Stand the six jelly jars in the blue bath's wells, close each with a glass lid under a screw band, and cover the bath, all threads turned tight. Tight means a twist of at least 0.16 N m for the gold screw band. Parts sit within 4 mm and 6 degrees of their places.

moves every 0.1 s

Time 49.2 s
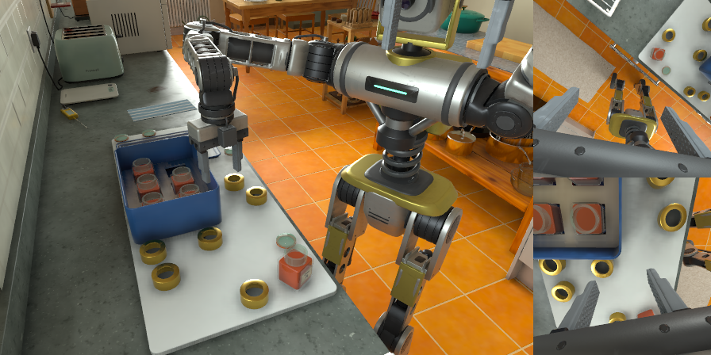C533 R479614425500600500580500560064e461562495 L553536374500600500425500567110e618508390

R538508460499493500500e507495451
R538509460499493500500
R537509460500493500500
R537511460500493500500
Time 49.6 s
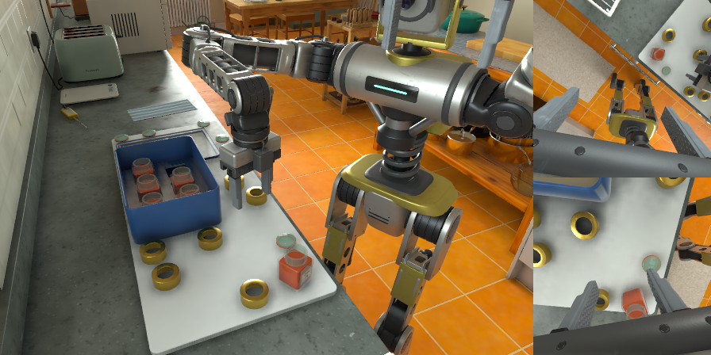C533 R495617408499600501574500568064e465561473 L553536374500600500425500567110e618507390

R537512460499493500500
R536514462499493500500
R532515466499493499500
R524516475500494499500
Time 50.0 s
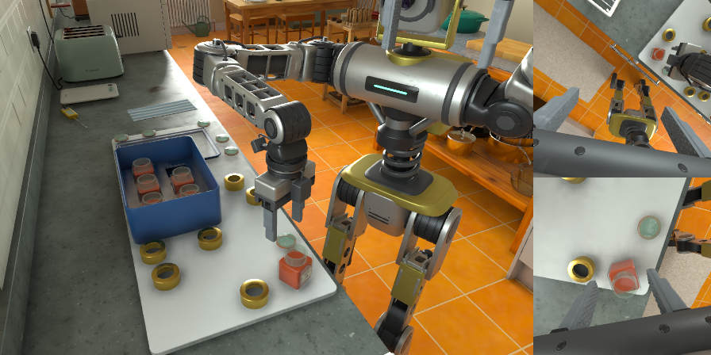C533 R510623392500600500566500575064e474564455 L553536374500600500425500567110e618507390

R515516484500495500500
R507510492
hold
hold
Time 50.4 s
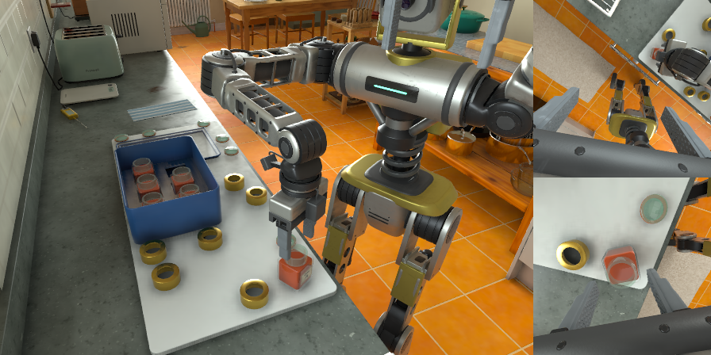C533 R515627388500600501563500578064e478566449 L553536374500600500425500567110e618507390

hold
hold
hold
R499500501
hold
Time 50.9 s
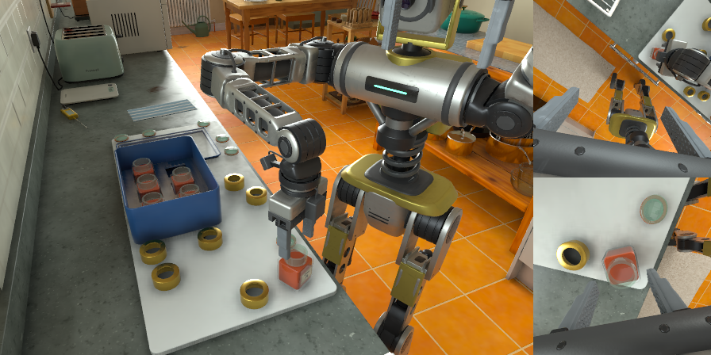C533 R514627388500600500563500578064e478566450 L553536374500600500425500567110e618507390

hold
hold
R500518500
R500534500500501500500
R500532500
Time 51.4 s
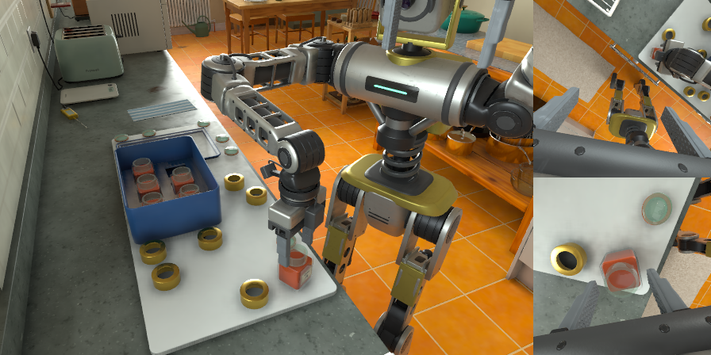C533 R514634388500600500563500577064e478570449 L553536374500600500425500567110e618508390

R500519500
R500511500
R500506500
R500503500
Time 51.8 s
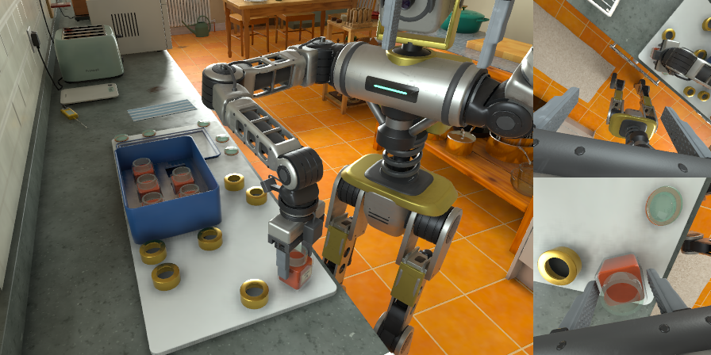C533 R514640388500600500564500577064e478573449 L553536374500600500425500567110e618507390

hold
hold
hold
R500499500500500500460
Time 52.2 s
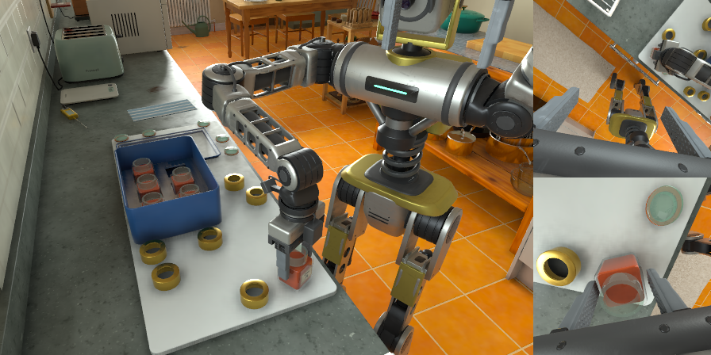C533 R514641388500600500564500577059e478573449 L553536374500600500425500567110e618507390

R500500500500500500460
R500500500500500500490
R500500500499500500490
R499493500499500500490
R499482501500500500500e499487502
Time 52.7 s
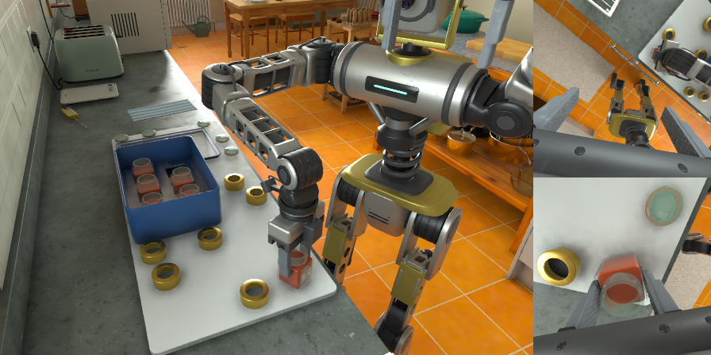C533 R514640388500600500564500577053e477573449 L553536374500600500425500567110e618508390

R495468505500501500500
R490456512500503500500
R483453521500505500500
R476458529500505500500
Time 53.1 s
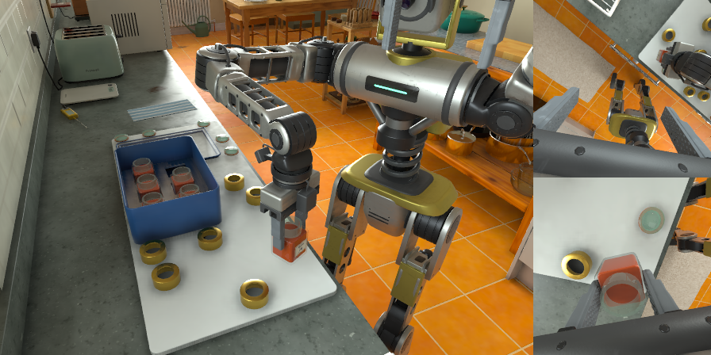C533 R510624393500600500567500575053e474563456 L553536374500600500425500567110e618507390

R471468535500506500500
R468476539501506500500
R466483541501506500500
R465488543500506500500
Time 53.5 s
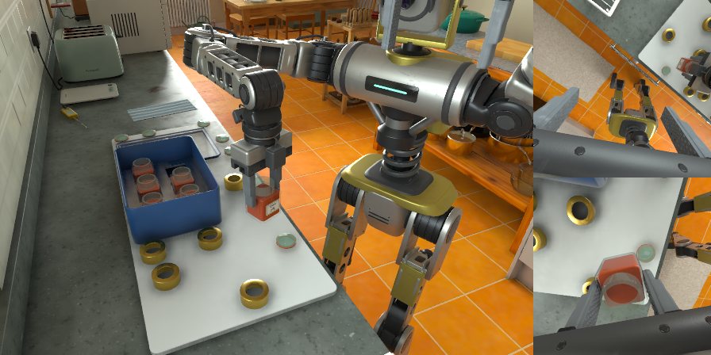C533 R497613409500600500573500569053e465559474 L553536374500600500425500567110e618507390

R464492544500506500500e488498553
R464494544501505500500
R464495544501506500500
R464496543500506500500
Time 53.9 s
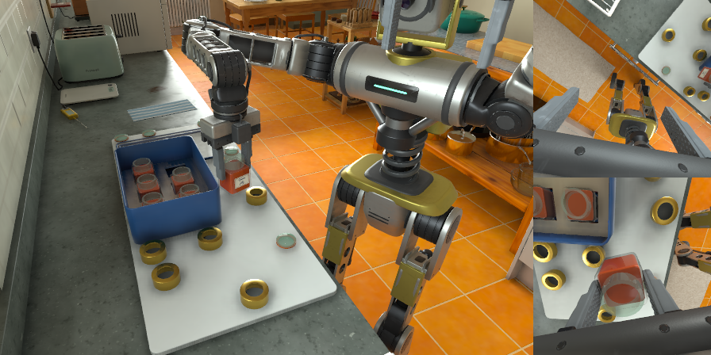C533 R481610427500600500578500562053e461560497 L553536374500600500425500567110e618507390

R464496543500506500500
R464496544501505500500
R464496544501505500500
R464497543500506501500
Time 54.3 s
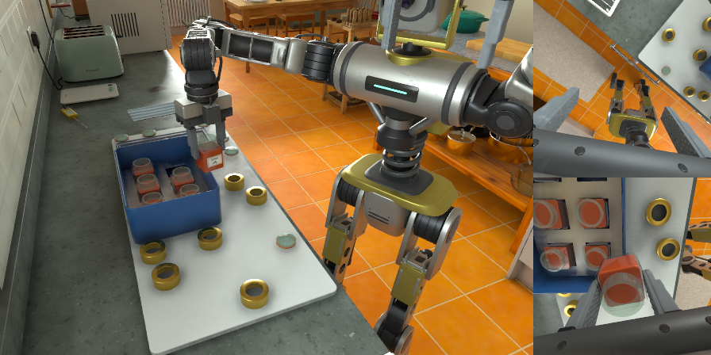C533 R466609446500600500583500556053e463564517 L553536374500600500425500567110e618507390

R464499543500506501500
R464502543500506500500
R465507543500506500500
R466514542501506500500
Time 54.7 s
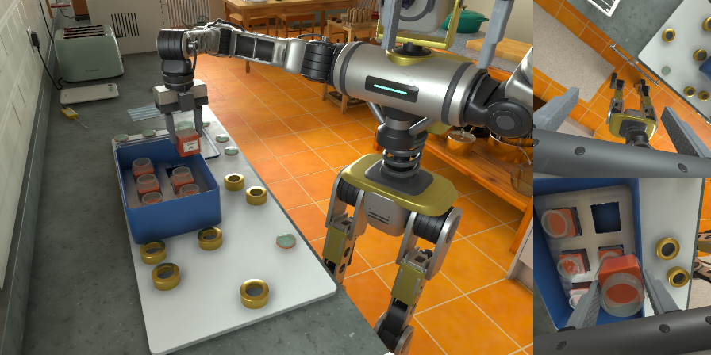C533 R451610464500600499588500548053e469569533 L553536374500600500425500567110e618507390

R470522537501506500500
R475531529500506500500
R483534519500505501500
R492531510500504501500
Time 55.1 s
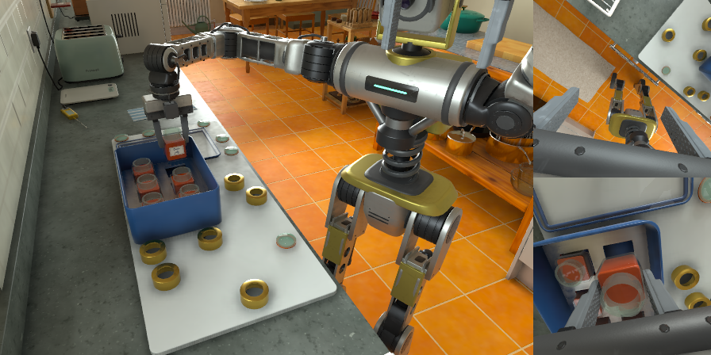C533 R440622477500600500591500541053e474573541 L553536374500600500425500567110e618507390

R498520504500503500500
R500508501
hold
hold
hold
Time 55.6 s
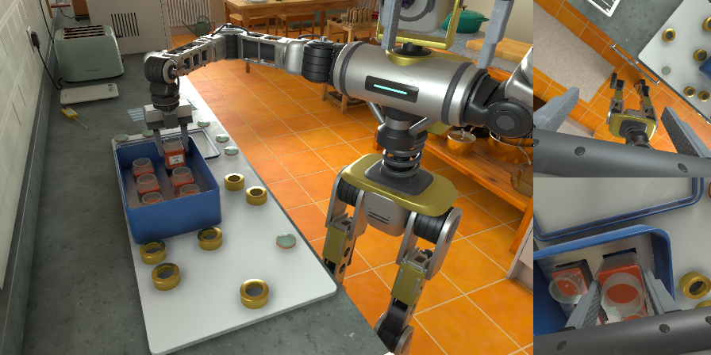C533 R439628478500600500592500538053e474574542 L553536374500600500425500567110e618507390

hold
hold
R501499499
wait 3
R500504500
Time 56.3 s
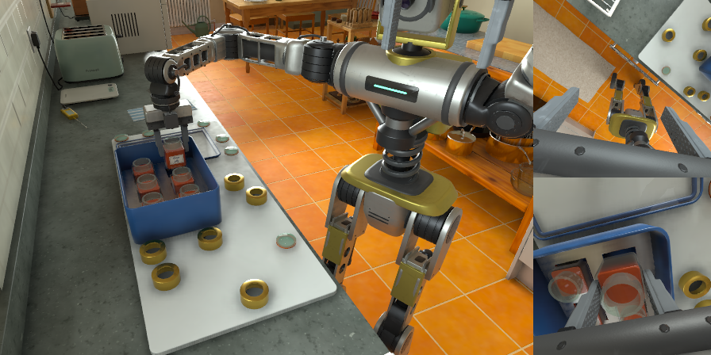C533 R439628478500600500592500538053e474574541 L553536374500600500425500567110e618507390

R500508500
R500511501
R500512501
R500514500
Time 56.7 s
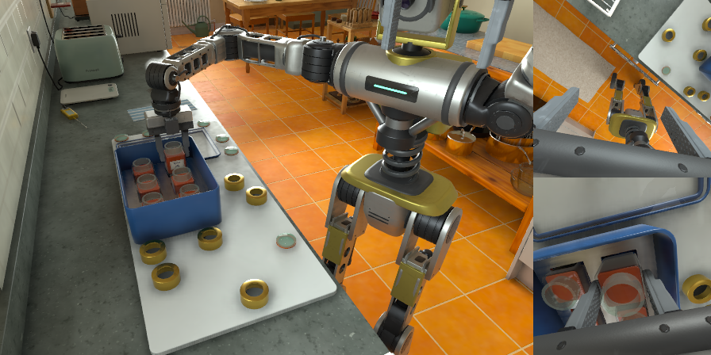C533 R439632478500600500592500538053e474574541 L553536374500600500425500567110e618507390

R500515500
R500514500
R500511500
R500507500
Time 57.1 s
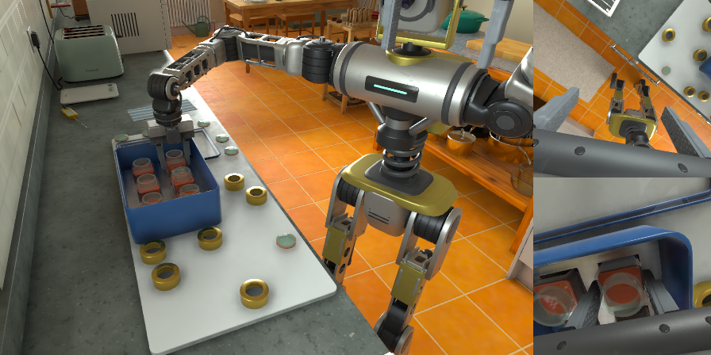C533 R439638478500600500592500538053e474575541 L553536374500600500425500567110e618507390

R500504500
hold
hold
R501501500500500500511
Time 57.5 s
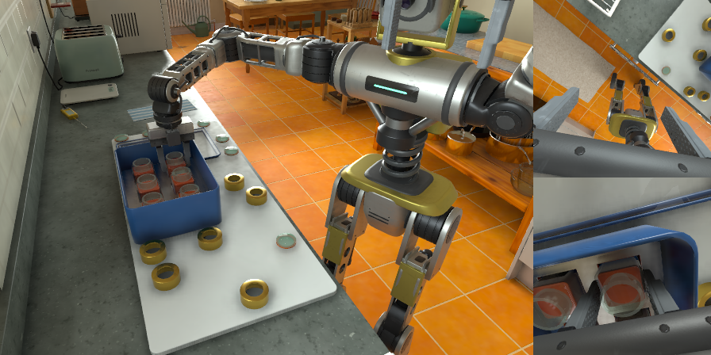C533 R439639478500600500592500538053e474575541 L553536374500600500425500567110e618507390

hold
hold
hold
R499495501
R499485501
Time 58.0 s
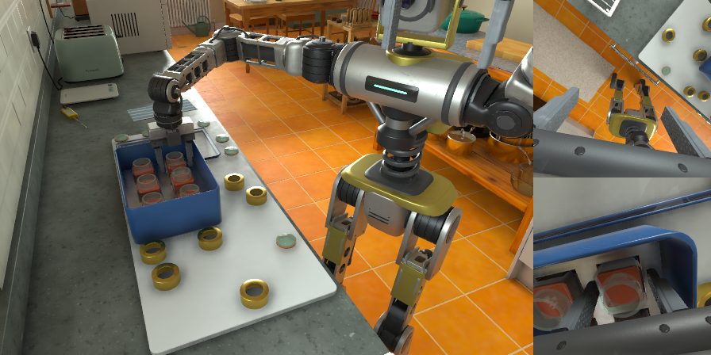C533 R439639478500600500592500538064e474575541 L553536374500600500425500567110e618507390

R496472504501498501500
R491461510503496502500
R483460518504494502500
R475469527505492502500
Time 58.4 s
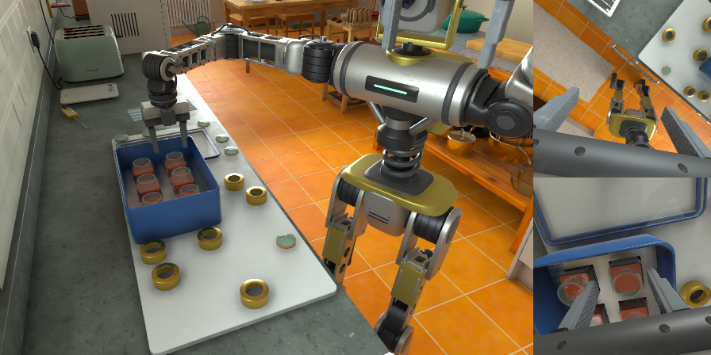C533 R435625482498600503590501543064e474574542 L553536374500600500425500567110e618507390

R468482534505491502500
R465493537505492503500
R464502538506492503500
R465508538506492503500
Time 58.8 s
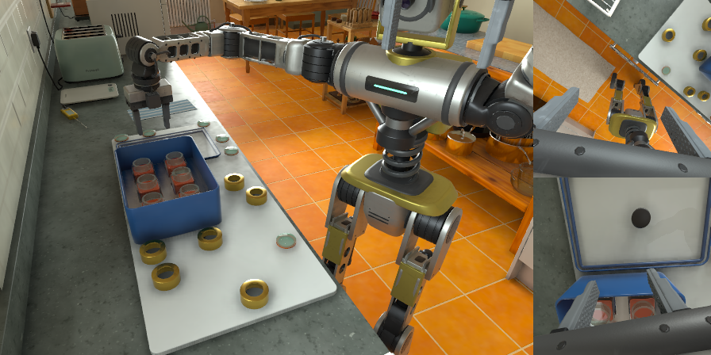C533 R423620495494599509585501552064e475574543 L553536374500600500425500567110e618507390

R465512537505491504500
R465515536505491504500
R465517536505491504500
R465518535505492504500
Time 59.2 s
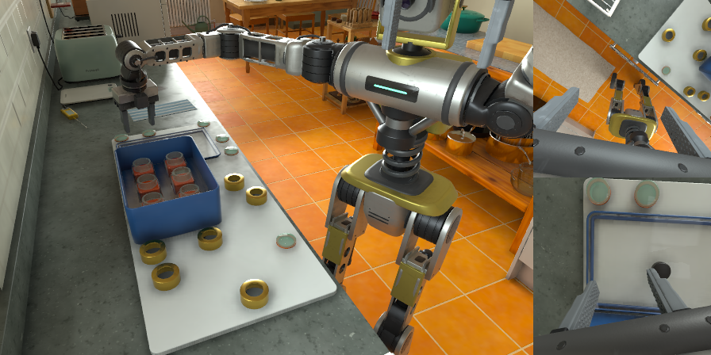C533 R406626513487598515577500564064e475574542 L553536374500600500425500567110e618507390

R465517536504492505500
R465517535504491505500
R466517534504491505500e492498488 Le500500500
R467516532504491505500
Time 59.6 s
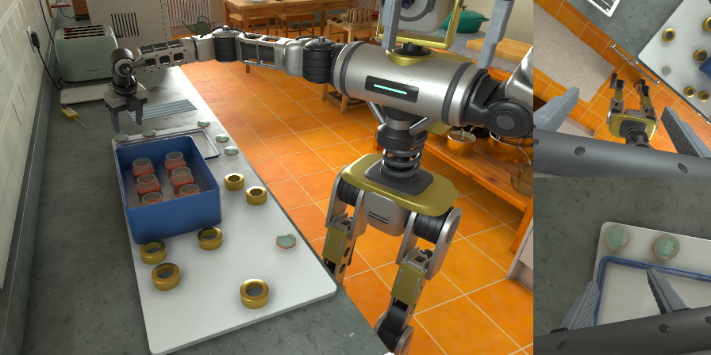C533 R392634528480596519568500573064e472574538 L553536374500600500425500567110e618507390

R469512529504492506500
R477511523504493504500
R486507513502495503500
R493503505
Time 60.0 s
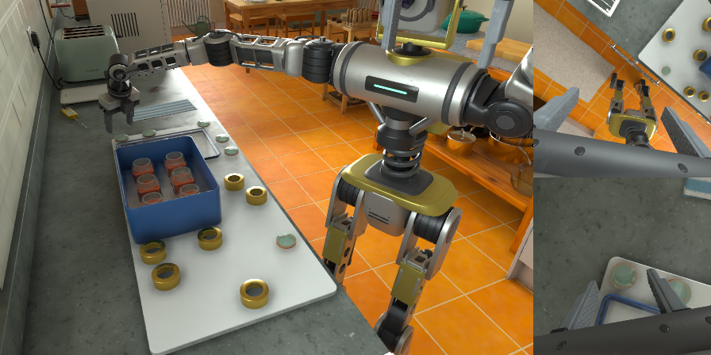C533 R382638537473594521561500579064e468575533 L553536374500600500425500567110e618507390

hold
hold
R500500500
R500506500500500500490
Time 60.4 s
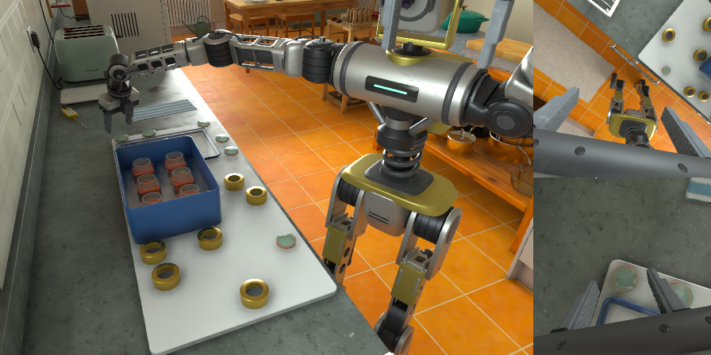C533 R382638538472594521560500580064e468575532 L553536374500600500425500567110e618507390

R501516500
R500521499
R500519500
R500513500
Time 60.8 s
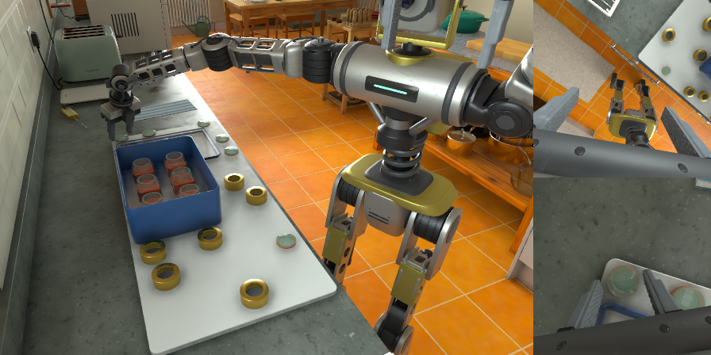C533 R382646538472594521560500580054e467577531 L553536374500600500425500567110e618507390

R500508500
R500504500
hold
hold
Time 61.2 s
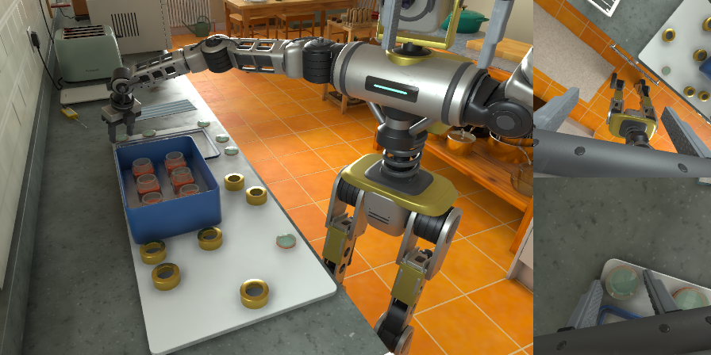C533 R382648538472594521560500580054e467578530 L553536374500600500425500567110e618507390

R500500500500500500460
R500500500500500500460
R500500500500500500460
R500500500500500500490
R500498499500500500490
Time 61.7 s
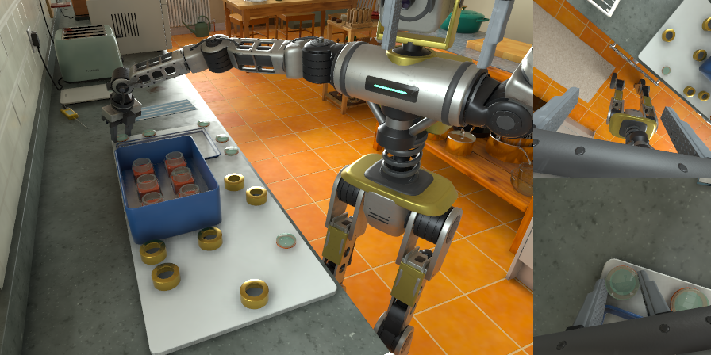C533 R382647538472594521560500580041e467578530 L553536374500600500425500567110e618507390

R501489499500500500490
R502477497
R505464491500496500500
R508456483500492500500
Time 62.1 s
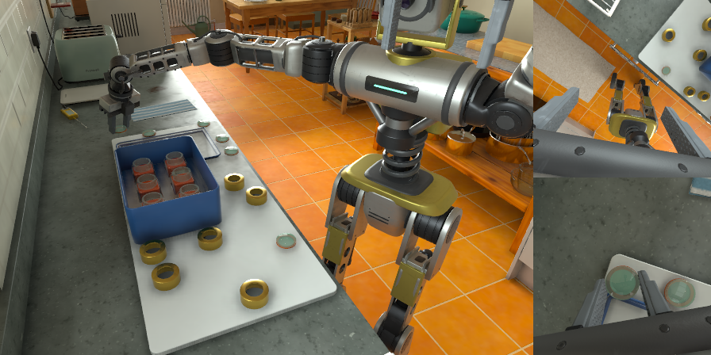C533 R383636535471594520557500582042e469575534 L553536374500600500425500567110e618507390

R513458473500489500500
R517464465500488499500
R520472459500487499500
R522479455500487500490
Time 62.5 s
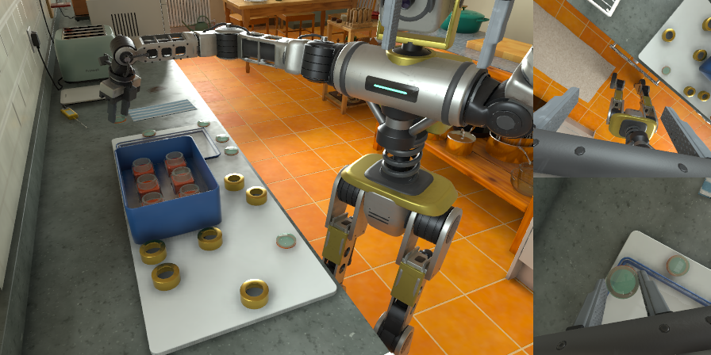C533 R391622520468594514542500591041e474573541 L553536374500600500425500567110e618507390

R523486453500487500490
R523490451500487499490
R524494450500487499500
R525496450500487500500
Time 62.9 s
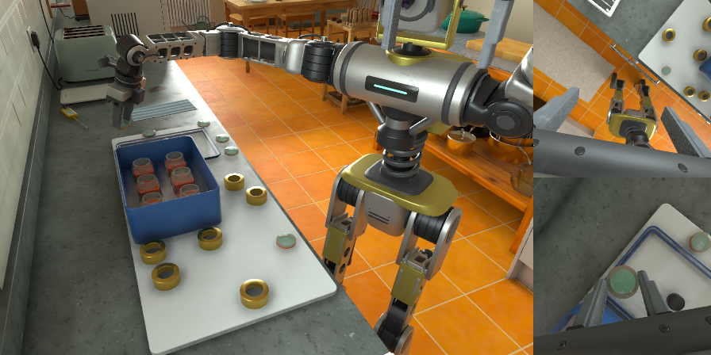C533 R401617499465593508524500597041e474573542 L553536374500600500425500567110e618507390

R525496451500487500500
R524496451499487499500
R524497450499486499500
R524497450500486500500e490492484 Le500500500
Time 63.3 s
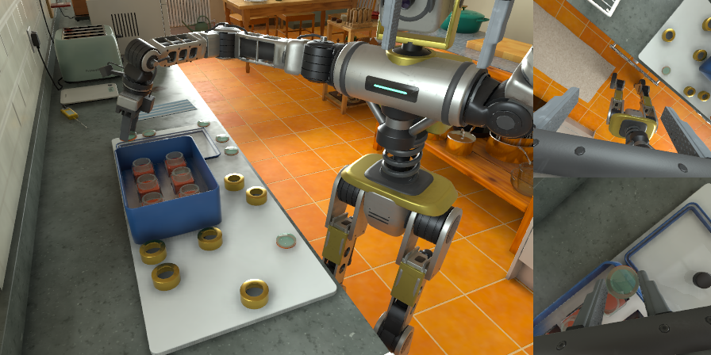C533 R410616481465594502507500600041e472572538 L553536374500600500425500567110e618507390

R525496451500487500500
R525495451500487500500
R525498451500487499500
R524499450500487499500
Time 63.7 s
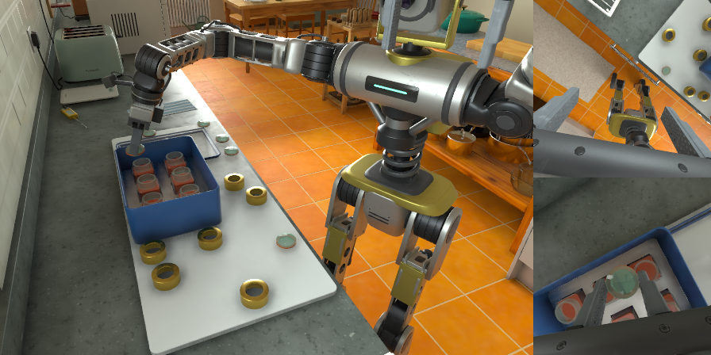C533 R422615457465594495485500599041e467569529 L553536374500600500425500567110e618507390

R524500450499487500500
R525502451499487500500
R524506454500487500500
R521510458500487500500e493495471
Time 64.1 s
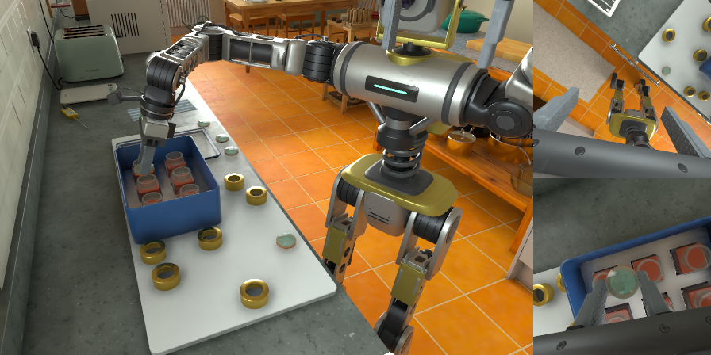C533 R432616437467594488466500594041e462567516 L553536374500600500425500567110e618507390

R515515470499489500500
R509517483499492500500
R504512493500495500500
R501504498
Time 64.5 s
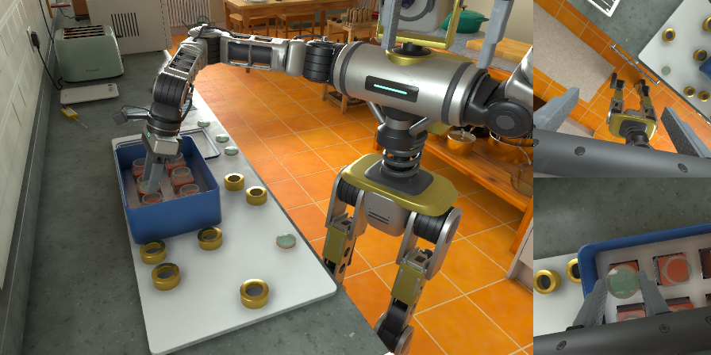C533 R436622430468594485457500590041e461567510 L553536374500600500425500567110e618507390

hold
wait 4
R499500501
hold
hold
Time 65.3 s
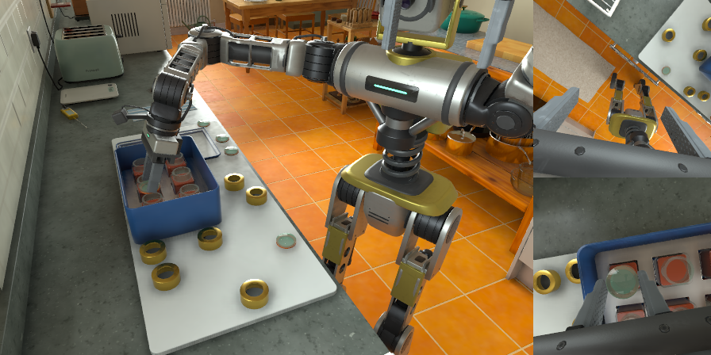C533 R436622430468594485457500590041e461567511 L553536374500600500425500567110e618507390

hold
R500507500
R501514500
R501515500
